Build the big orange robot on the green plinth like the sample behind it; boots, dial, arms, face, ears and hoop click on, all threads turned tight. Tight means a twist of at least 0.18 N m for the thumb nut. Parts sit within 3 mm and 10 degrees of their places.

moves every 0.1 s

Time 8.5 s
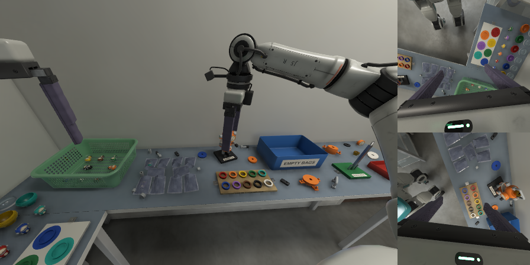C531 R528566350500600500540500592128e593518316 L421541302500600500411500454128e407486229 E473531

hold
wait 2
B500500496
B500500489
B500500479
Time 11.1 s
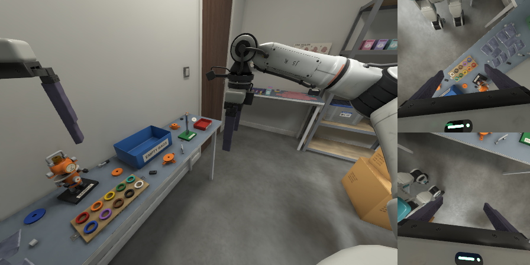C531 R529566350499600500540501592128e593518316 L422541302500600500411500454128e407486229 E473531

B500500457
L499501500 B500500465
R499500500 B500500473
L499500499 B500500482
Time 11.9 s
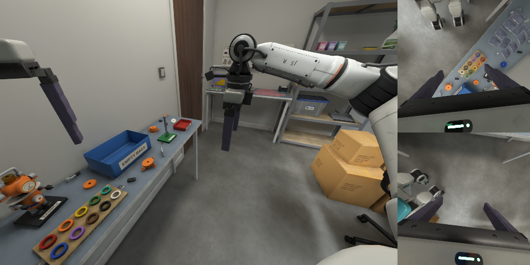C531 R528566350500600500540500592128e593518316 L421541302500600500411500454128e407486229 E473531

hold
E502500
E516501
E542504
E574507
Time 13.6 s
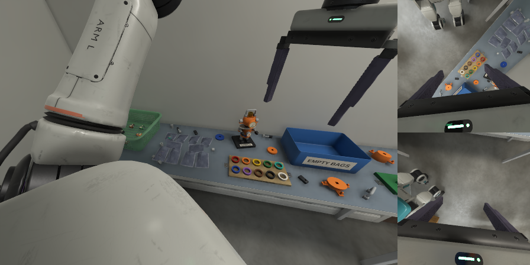C538 R625563225500600500598500478128e603515156 L557538321500600500438500579128e483484322 E552538

hold
hold
hold
L498495503500496500500
L496491507500490500500
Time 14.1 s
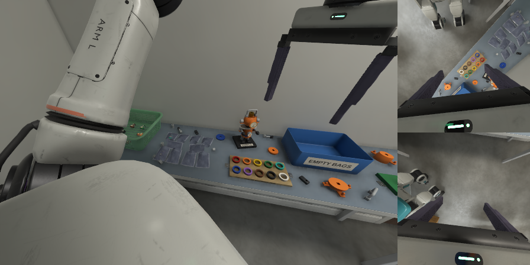C538 R625563225500600500597500478128e603515155 L557537322500600500435500576128e483484322 E552538

L492499514500481500500
L488511520500473500500
L486519523500469500500
L485520524500467500500e484508515
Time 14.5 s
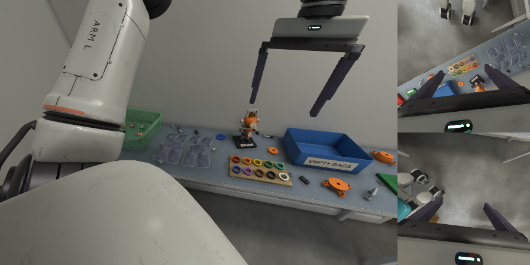C538 R625563225500600500597500478128e603515155 L552542330500600500410500544128e479484324 E552538

L485520524500467500500e484514519
L485521524500467500500e485517520
L485521524500467500500e485515518
L486521524500466500500e486515516
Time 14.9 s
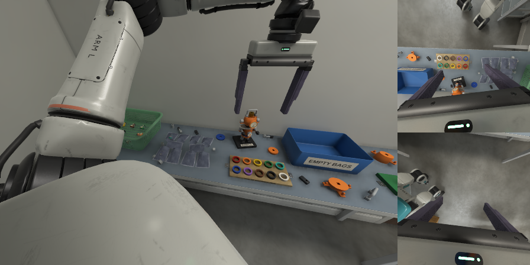C538 R625563225500600500597500478128e603515155 L545551341500600500400500495128e472491332 E552538

L485522524500466500500e486516516
L485521524500467500460e486519516
L485521524500467500460e487517513
L485521524500467500460e487518513
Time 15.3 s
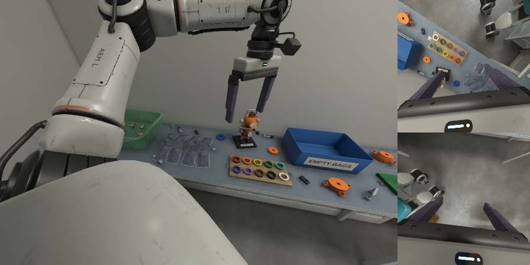C538 R625563225500600500597500478128e603515155 L539560351500600500415500447128e465498339 E552538

L485521524500467500500e487516511
L484523526500467500460e487517510
L483526529500467500460e485520511
L481528532500467499471e483524512
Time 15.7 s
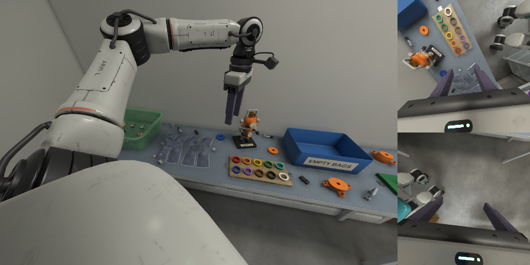C538 R625563225500600500597500478128e603515155 L532571363501600499452500413056e459506344 E552538

L478533537499467498500e479527511
L475537542499468497500e478530510
L474539545500472496500e476530507
L474539546500477495500
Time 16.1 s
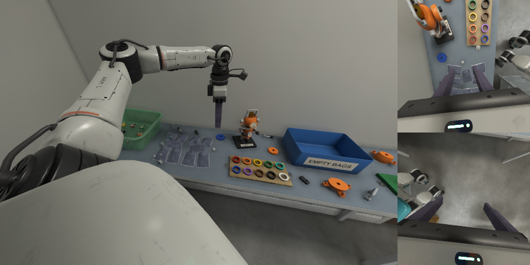C538 R625563225500600500597500478128e603515155 L521587382506600499495500400056e450519348 E552538

L474540546500481494500
L474540546501484494500
L474540546502487494500
L474539546502489494500
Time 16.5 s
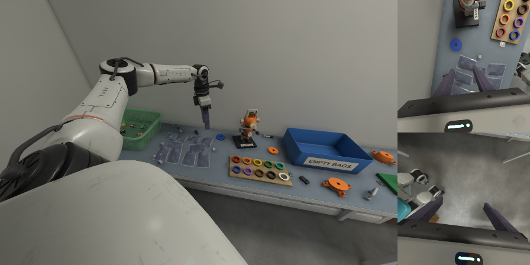C538 R625563225500600500597500478128e603515155 L509605402515599502518499402056e444528349 E552538

L475538545502490494500
L477536542502490494500
L482529534502492495500
L488520525502495496500
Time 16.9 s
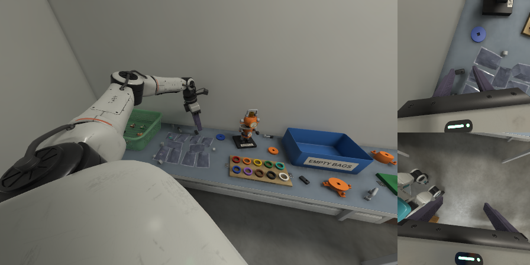C538 R625563225500600500597500478128e603515155 L499619418522597506531499405056e446536351 E552538

L495509513502498498500
L499502504
hold
hold
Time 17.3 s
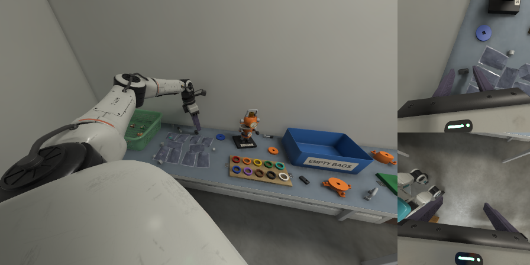C538 R625563225500600500597500478128e603515155 L498620420523597508532500405056e447538351 E552538

L500507501500499500500
L499514502500498500500
L499518502
L499519502
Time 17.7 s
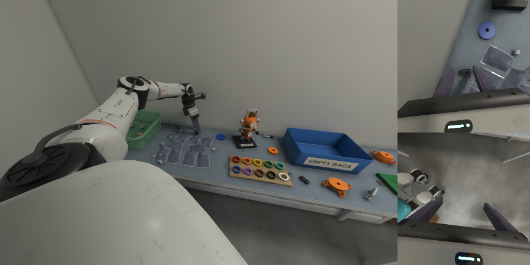C538 R625563225500600500597500478128e603515155 L498626421523597508534500406056e449540351 E552538

L500516501
L500512500
hold
hold
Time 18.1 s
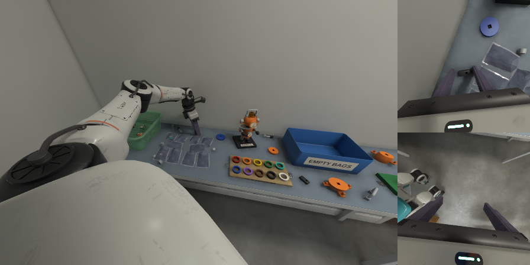C538 R625563225500600500597500478128e603515155 L498631421523597508534500406056e450543351 E552538

L500500500
L500500500500500500469
hold
hold
hold
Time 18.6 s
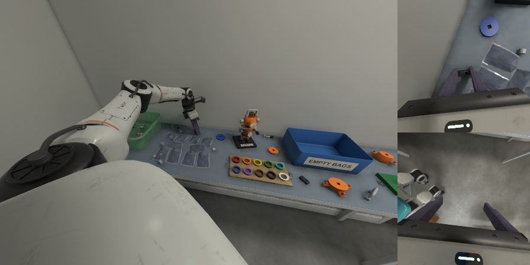C538 R625563225500600500597500478128e603515155 L498631421523597508534500406037e450543351 E552538

hold
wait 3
Re500500500 L500490496e495490499
L500478490500500501500
L501470477499500502500
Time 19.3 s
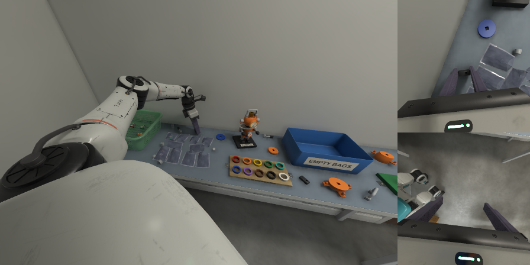C538 R625563225500600500597500478128e603515155 L498626419522597509534500406037e447539351 E552538

L501467466498500503500e467486492
L500465460498500504500e465493490
L500465458498500504500e470496490
L501466457498500504500e477495491
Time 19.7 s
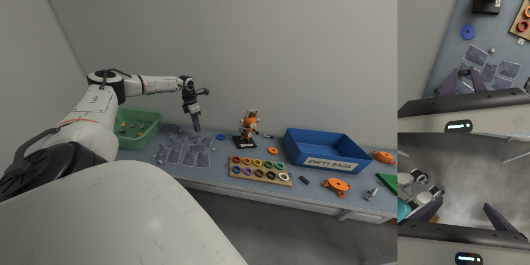C538 R625563225500600500597500478128e603515155 L498612403518598507534501406037e433535347 E552538

L501467456497500505500
L500467456497500505500
L500466457497500505500
L501466457498500504500
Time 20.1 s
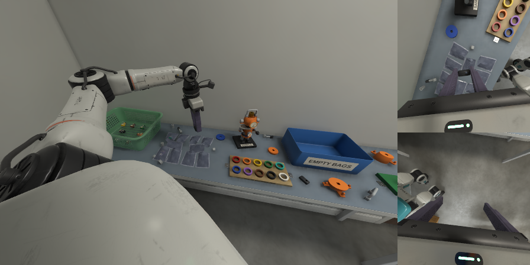C538 R625563225500600500597500478128e603515155 L499597384511599505534501406037e426534344 E552538

L501466456498500504500
L501466456497500505500
L501466456497500505500
L501467456497501505500
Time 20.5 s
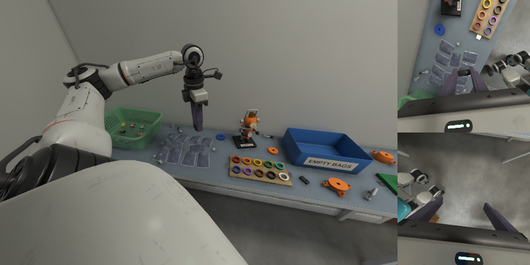C538 R625563225500600500597500478128e603515155 L499582365506600503534501406037e425532343 E552538

L501468458497501504500e508483501
L501472464497500504500
L500479473
L500489485
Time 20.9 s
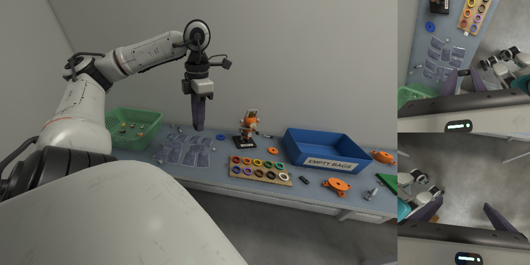C538 R625563225500600500597500478128e603515155 L500570350501600501534501406037e428526344 E552538

L500496495499500501500
hold
hold
B500500499
